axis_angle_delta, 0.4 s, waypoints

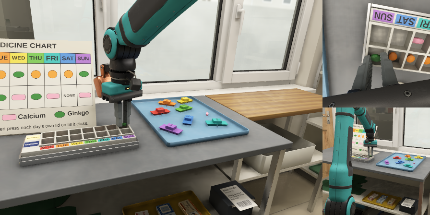R 715 100 54, 0 0 -100, -27 96 0, 16. Camera 109 324 331, 81 -48 -34, -49 -87 5

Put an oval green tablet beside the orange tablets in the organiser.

position: 0.1 0.1 -0.2; rotation: 0.14 -0.65 -0.75 0.4; gripper: 1.3
